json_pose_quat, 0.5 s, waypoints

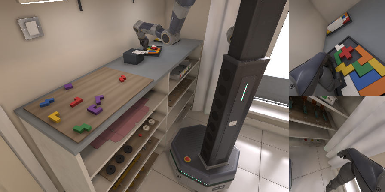R 220 -331 625, -1 0 -100, 100 1 -1, 96, tips 15 -12 123, 21 106 124, 4 106 125, -13 107 122, -28 104 102. L 583 324 886, 0 0 -100, -89 46 0, 6, tips 18 -31 106, 18 -61 108, 6 -44 67, -9 -40 59, -21 -40 54. Base. Camera -729 612 1327, 81 -16 -56, -22 -98 -4
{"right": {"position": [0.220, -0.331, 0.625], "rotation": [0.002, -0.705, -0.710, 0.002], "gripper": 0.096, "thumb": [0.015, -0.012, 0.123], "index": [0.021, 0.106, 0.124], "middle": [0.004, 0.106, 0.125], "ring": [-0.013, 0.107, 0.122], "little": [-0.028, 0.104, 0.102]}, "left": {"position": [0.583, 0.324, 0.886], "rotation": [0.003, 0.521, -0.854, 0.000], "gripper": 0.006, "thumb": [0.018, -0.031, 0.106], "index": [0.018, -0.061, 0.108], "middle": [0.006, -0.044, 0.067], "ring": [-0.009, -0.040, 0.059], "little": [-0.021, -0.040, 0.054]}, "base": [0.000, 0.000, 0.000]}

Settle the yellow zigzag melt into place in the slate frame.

{"left": {"position": [0.584, 0.328, 0.885], "rotation": [0.003, 0.528, -0.849, 0.000], "gripper": 0.000, "thumb": [0.019, -0.038, 0.103], "index": [0.020, -0.053, 0.104], "middle": [0.006, -0.045, 0.063], "ring": [-0.010, -0.042, 0.056], "little": [-0.021, -0.041, 0.052]}}
